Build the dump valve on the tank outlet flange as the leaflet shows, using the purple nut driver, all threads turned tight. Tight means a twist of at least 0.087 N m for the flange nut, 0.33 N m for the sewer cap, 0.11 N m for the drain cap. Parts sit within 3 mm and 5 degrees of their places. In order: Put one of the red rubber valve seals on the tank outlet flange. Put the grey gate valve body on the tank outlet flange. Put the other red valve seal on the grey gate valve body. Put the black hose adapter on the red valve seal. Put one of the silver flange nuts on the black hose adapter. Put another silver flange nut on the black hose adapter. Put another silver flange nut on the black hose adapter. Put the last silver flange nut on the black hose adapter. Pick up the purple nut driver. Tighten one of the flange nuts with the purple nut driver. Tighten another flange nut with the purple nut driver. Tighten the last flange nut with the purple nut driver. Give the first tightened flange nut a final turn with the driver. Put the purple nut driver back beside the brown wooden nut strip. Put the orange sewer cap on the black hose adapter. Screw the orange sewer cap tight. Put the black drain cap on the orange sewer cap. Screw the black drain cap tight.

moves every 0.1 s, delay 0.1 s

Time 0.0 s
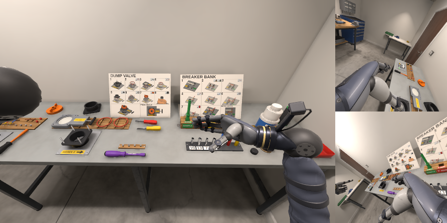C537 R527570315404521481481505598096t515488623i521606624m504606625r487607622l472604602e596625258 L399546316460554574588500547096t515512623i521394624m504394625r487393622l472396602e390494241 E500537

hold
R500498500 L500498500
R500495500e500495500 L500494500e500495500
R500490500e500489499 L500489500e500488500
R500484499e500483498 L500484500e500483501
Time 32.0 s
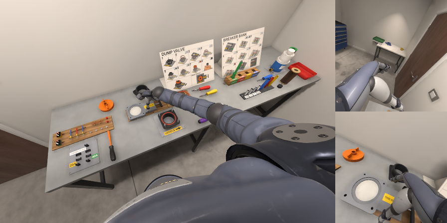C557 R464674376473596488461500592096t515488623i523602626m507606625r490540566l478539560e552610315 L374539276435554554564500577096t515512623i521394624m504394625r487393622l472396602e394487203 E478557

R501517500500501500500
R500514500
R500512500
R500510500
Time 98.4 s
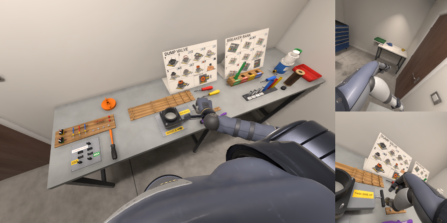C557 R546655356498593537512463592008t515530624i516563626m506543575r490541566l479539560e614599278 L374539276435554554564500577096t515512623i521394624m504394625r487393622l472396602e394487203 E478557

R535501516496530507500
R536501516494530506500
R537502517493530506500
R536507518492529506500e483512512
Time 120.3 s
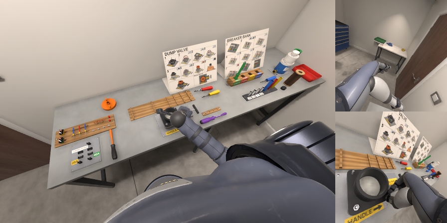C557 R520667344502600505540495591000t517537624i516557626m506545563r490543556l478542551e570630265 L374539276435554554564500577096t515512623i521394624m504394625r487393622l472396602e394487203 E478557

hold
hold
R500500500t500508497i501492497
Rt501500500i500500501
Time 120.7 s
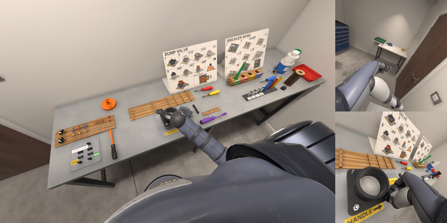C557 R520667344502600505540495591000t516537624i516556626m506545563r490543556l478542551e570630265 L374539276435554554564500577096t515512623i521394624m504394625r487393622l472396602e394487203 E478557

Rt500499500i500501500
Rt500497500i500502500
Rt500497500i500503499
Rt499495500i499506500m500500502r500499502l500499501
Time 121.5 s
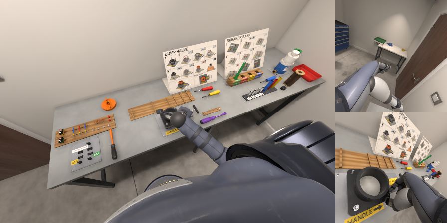C557 R520667344502600505540495591008t516531625i515563626m506544568r490542561l478540555e570630265 L374539276435554554564500577096t515512623i521394624m504394625r487393622l472396602e394487203 E478557

hold
Rm500500502r500500502
R500495500m500501502r500500502l500500501
R500486500l500500501
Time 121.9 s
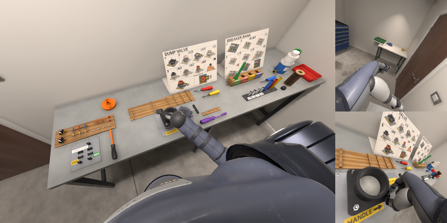C557 R520667344502600505540495591007t515530625i515563626m507542572r490540564l479538558e570630265 L374539276435554554564500577096t515512623i521394624m504394625r487393622l472396602e394487203 E478557

R505478502503503502500e504499503
R515474505507507504500m500501501l500501501
R528478511511511505500m500501501
R538487516512515504500
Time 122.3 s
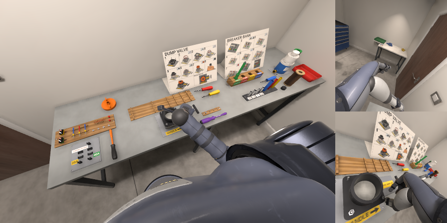C557 R523659345500600510545491589007t515530625i515563626m507543573r490540566l479538559e572630265 L374539276435554554564500577096t515512623i521394624m504394625r487393622l472396602e394487202 E478557

R544496519510518504500
R545499521508520503500e508497497
R545500522505521502500e503498504
R545500523501521501500e497500511
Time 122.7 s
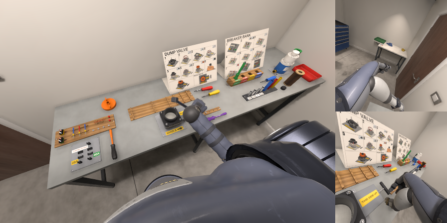C557 R538656352498597523563483576008t515530625i515563626m507543574r490540566l479539559e576628262 L374539276435554554564500577096t515512623i521394624m504394625r487393622l472396602e394487203 E478557

R543506522496521501500e492502518
R540516521492520501500e489501524
R533527518489518501500e486500527
R525536515486516500500e484499528
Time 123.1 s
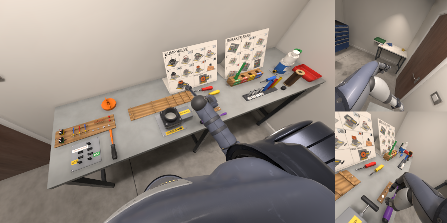C557 R559659362504598520585487550008t515530625i515563626m507543574r490540566l479539559e574629269 L374539276435554554564500577096t515512623i521394624m504394625r487393622l472396602e394487203 E478557

R516536510487512500500
R507528505492506500500
R502517500497502500500
R500506499
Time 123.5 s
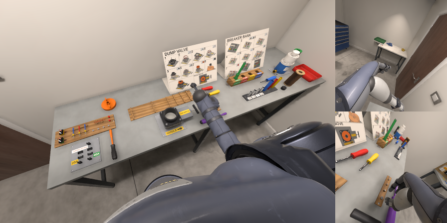C557 R567672365505600503593494537008t515530625i515563626m507543574r490540566l479539559e568628278 L374539276435554554564500577096t515512623i521394624m504394625r487393622l472396602e394487202 E478557

R500501499500500500500
hold
hold
hold
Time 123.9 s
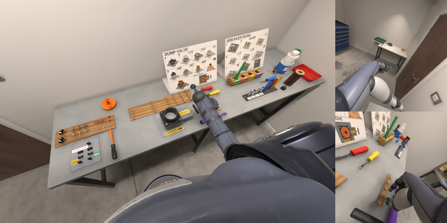C557 R567675366505600502593495536008t515530625i515563626m507543574r490540566l479539559e568628279 L374539276435554554564500577096t515512623i521394624m504394625r487393622l472396602e394487203 E478557

R500507500
R501514500
R501518500
R500517500
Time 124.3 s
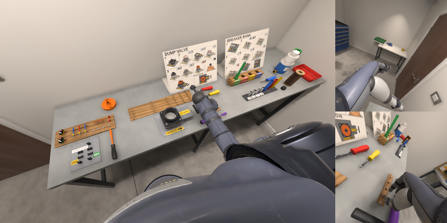C557 R567677366505600502593495536008t515530625i515563626m507543574r490540566l479539559e567629279 L374539276435554554564500577096t515512623i521394624m504394625r487393622l472396602e394487202 E478557

R500515500
R500511500
R500506500
hold
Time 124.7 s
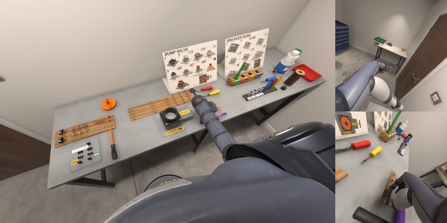C557 R567684366505600502593495536008t515530625i515563626m507543574r490540566l479539559e566629279 L374539276435554554564500577096t515512623i521394624m504394625r487393622l472396602e394487202 E478557

hold
hold
Rt500504500i501494500
Rt500505500i501493500
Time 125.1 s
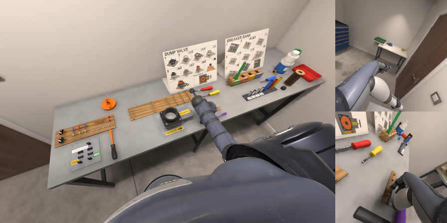C557 R567684366505600502593495536007t515531624i515563626m507543574r490540566l479539559e566629279 L374539276435554554564500577096t515512623i521394624m504394625r487393622l472396602e394487203 E478557

Rt501506500i501493500
Rt500506500i500493500
Rt500506500i500498499
Rt500504499i501493498
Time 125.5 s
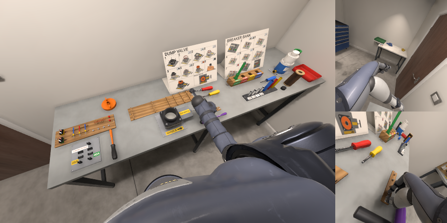C557 R567684366505600502593495536000t515535625i516557627m507543574r490540566l479539559e566629279 L374539276435554554564500577096t515512623i521394624m504394625r487393622l472396602e394487203 E478557

Rt501510496i502488495m500500498r500501498l500500499
Rt501516493i503482493m500500497r500500497l501500497
Rt502517494i503482493m500500497r500500497
Rm500500497r500500497l501501497
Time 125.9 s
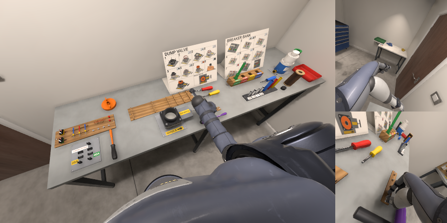C557 R567684366505600502593495536000t515536624i516556626m507544572r490540564l479539558e566629279 L374539276435554554564500577096t515512623i521394624m504394625r487393622l472396602e394487203 E478557

Rt502516494m500500497r500500497
Rm500500497r500500497l500500498
R500501500m500500497r500500497l500500498
R500499500
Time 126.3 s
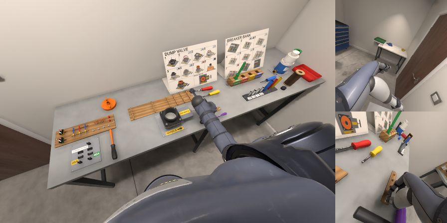C557 R567685366505600502593495536000t515536624i516556626m507544568r490540560l479540554e566629279 L374539276435554554564500577096t515512623i521394624m504394625r487393622l472396602e394487203 E478557

R500491500501499500500m500500497r500501497l500501498
R498480499502498500500
R493467498504496500500
R486459497506493501500m500501498r500501499l500501499e511500491
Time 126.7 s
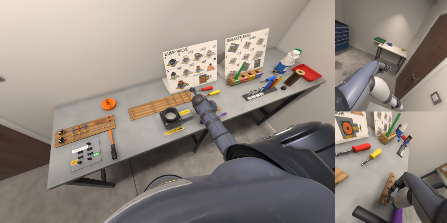C557 R567681365505600503593494537000t515536624i516556626m507544565r490541557l479541552e567629277 L374539276435554554564500577096t515512623i521394624m504394625r487393622l472396602e394487202 E478557

R480456496507490501500e511499491
R474458495507488500500e508500492
R466466495506487501500r499501499e501501495
R458477494504486501500e496502497
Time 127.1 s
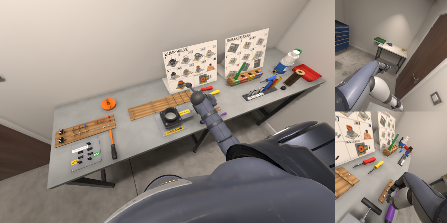C557 R557661364503599515586490551000t515536624i516555626m507545563r490542556l478542551e571629274 L374539276435554554564500577096t515512623i521394624m504394625r487393622l472396602e394487203 E478557

R453488494503485501500e492502498
R451495494502485500500e489502499
R449499493500484500500e487502502
R449500493499484500500e485502505
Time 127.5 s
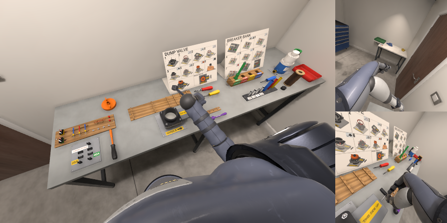C557 R537656362498598519573488568000t515536624i516555626m507545563r490542556l478542551e568630273 L374539276435554554564500577096t515512623i521394624m504394625r487393622l472396602e394487203 E478557

R450500494498485499500e483502508
R449500495497486498500e481500512
R449500494496486498500e484497521
R449500494495487497500e481496523
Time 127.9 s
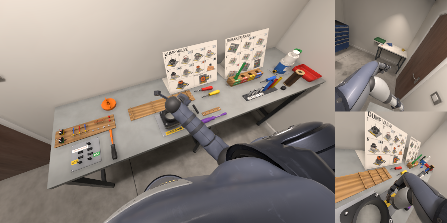C557 R517656360497599515558489581000t515536624i516555626m507545563r490542556l478542551e560630276 L374539276435554554564500577096t515512623i521394624m504394625r487393622l472396602e394487203 E478557

R451500494494489496500e472496520
R453501495494491496500
R467505496496494497500
R482509498498497498500
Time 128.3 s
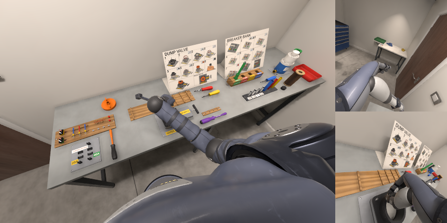C557 R494656357501600506542494591000t515536624i516555626m507545563r490542556l478542551e549628285 L374539276435554554564500577096t515512623i521394624m504394625r487393622l472396602e394487202 E478557

R494508499
hold
hold
hold
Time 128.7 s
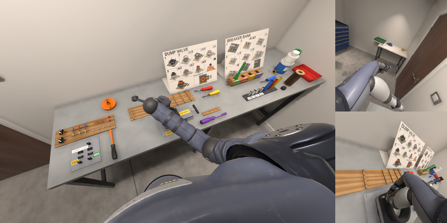C557 R492659357502600505541494591000t515536624i516555626m507545563r490542556l478542551e546628285 L374539276435554554564500577096t515512623i521394624m504394625r487393622l472396602e394487203 E478557

hold
hold
R500504500499499500500
R500508500
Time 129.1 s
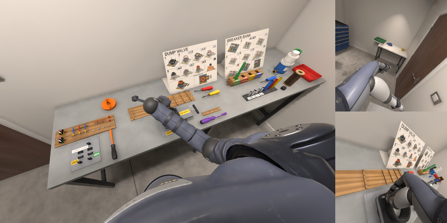C557 R492659357502600505540494591000t515536624i516555626m507545563r490542556l478542551e546628285 L374539276435554554564500577096t515512623i521394624m504394625r487393622l472396602e394487203 E478557

R500511500
R500511500
R500509500
R500507500
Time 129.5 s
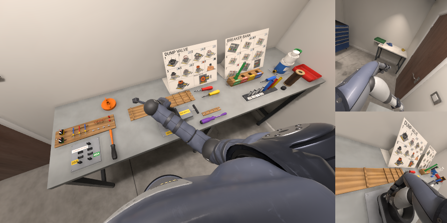C557 R491664357502600504540495592000t515536624i516555626m507545563r490542556l478542551e546628285 L374539276435554554564500577096t515512623i521394624m504394625r487393622l472396602e394487203 E478557

R499505500t503516495r500501500
R498503500
R500501501e503499505
R502500501e506498507
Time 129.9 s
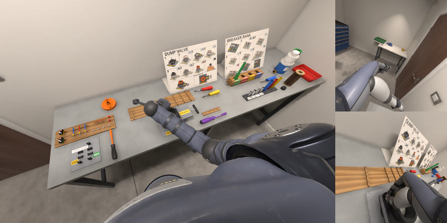C557 R491666357502600504540495592000t515536624i516555626m507545563r490543556l478542551e546629284 L374539276435554554564500577096t515512623i521394624m504394625r487393622l472396602e394487203 E478557

R503500500e507498507
R502500498e506498505
R500500498e503499503
R498500499e500499502
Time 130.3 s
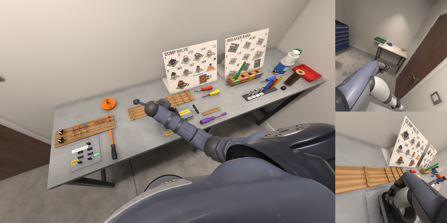C557 R492666356502600505540495592000t515536624i516555626m507545563r490543556l478542551e549628287 L374539276435554554564500577096t515512623i521394624m504394625r487393622l472396602e394487202 E478557

R497501500
R498500501
R500500501
R502500501
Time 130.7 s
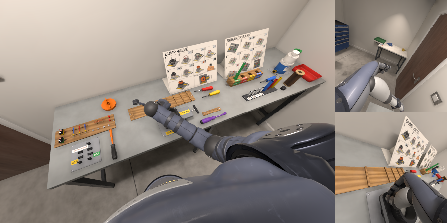C557 R491666356502600505540495592000t515536624i516555626m507545563r490543556l478542551e548628288 L374539276435554554564500577096t515512623i521394624m504394625r487393622l472396602e394487203 E478557

R503501500
R503501498
R500500498
R498500499
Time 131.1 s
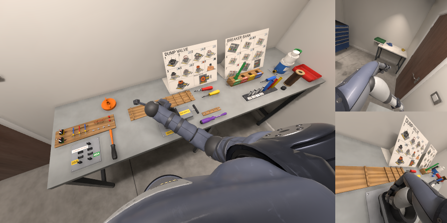C557 R492666356502600505540495592000t516536625i516555626m507545563r490543556l478542551e549628287 L374539276435554554564500577096t515512623i521394624m504394625r487393622l472396602e394487203 E478557

R498500500
R498500501
R500501501
R501502500
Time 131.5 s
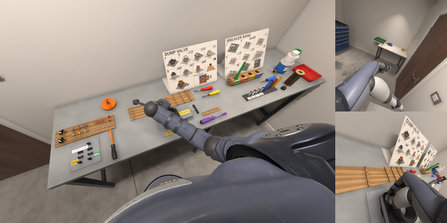C557 R491666356502600504540495592000t516536625i516555626m507545563r490543556l478542551e548628287 L374539276435554554564500577096t515512623i521394624m504394625r487393622l472396602e394487203 E478557

R502503500
R501503500
hold
hold
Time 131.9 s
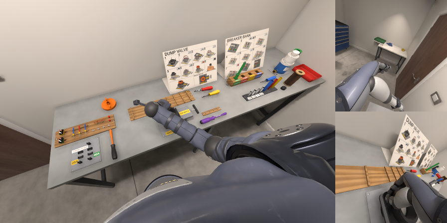C557 R492667357502600505540495592000t516536625i516555626m507545563r490543556l478542551e549628287 L374539276435554554564500577096t515512623i521394624m504394625r487393622l472396602e394487203 E478557

hold
Rt500508497i501491497
Rt501500500i500499500
Rt500499500i500501500
Rt500498500i500502500
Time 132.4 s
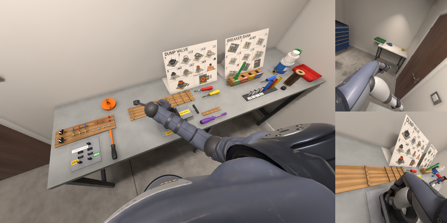C557 R492667356502600505540495592000t516535625i516556626m507545563r490543556l478542551e549628287 L374539276435554554564500577096t515512623i521394624m504394625r487393622l472396602e394487203 E478557

Rt500497500i500504500
Rt500493499i499509499m500500502r500499502l500499501
Rt500490500i499512499m500500504r500498504l500500503
Rt499493500m500499504r500499503l500499503
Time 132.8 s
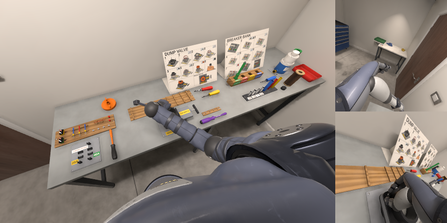C557 R492667356502600505540495592007t516531625i516561626m507545564r490542557l478541551e549628287 L374539276435554554564500577096t515512623i521394624m504394625r487393622l472396602e394487203 E478557

Ri500504500m500499507r500499506l501497504
Rl501498504
Rm499501504r500499505l501499503
Rm499500502r500500502
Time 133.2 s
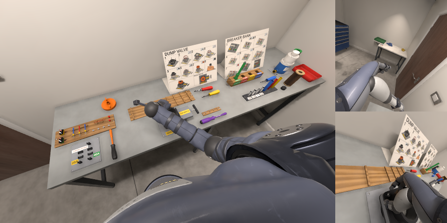C557 R492667356502600505540495592018t515524625i515570625m507544572r490540564l479539557e549628287 L374539276435554554564500577096t515512623i521394624m504394625r487393622l472396602e394487203 E478557

R500495500m500500502r500500502l500500502
R500487500
R505479499500498500500
R514474498501495500500
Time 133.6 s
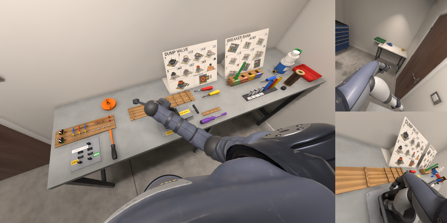C557 R492664356502600505539495592018t515524625i515570625m506544574r490540566l478539559e548628287 L374539276435554554564500577096t515512623i521394624m504394625r487393622l472396602e394487203 E478557

R526476496503491500500
R538481494504487500500
R545484493504484499500e563492493
R547484492504483499500e568485492
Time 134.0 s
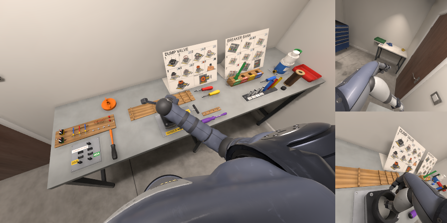C557 R504654355501600509525491596018t515524625i515569625m507544574r490540566l478539559e562627286 L374539276435554554564500577096t515512623i521394624m504394625r487393622l472396602e394487203 E478557

R545484492504484499500e567479490
R543485493504485499500
R535487494503489499500
R525491495502493499500
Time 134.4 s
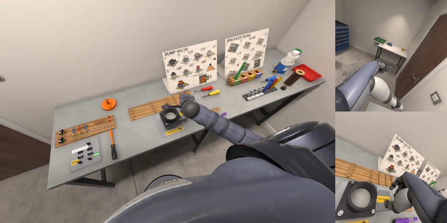C557 R521648352500599515504485599018t515524625i515569625m507544574r490540566l478539559e590619282 L374539276435554554564500577096t515512623i521394624m504394625r487393622l472396602e394487203 E478557

R514495498501497500500
R506498500
R501499501500500500500
R500500500
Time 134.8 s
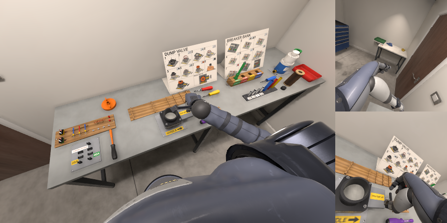C557 R528646351500599517498483599018t515524625i515569625m507544574r490540566l478539559e600613279 L374539276435554554564500577096t515512623i521394624m504394625r487393622l472396602e394487203 E478557

hold
hold
hold
Ri500502500m500500501
Rt500492501i501510502m499499511
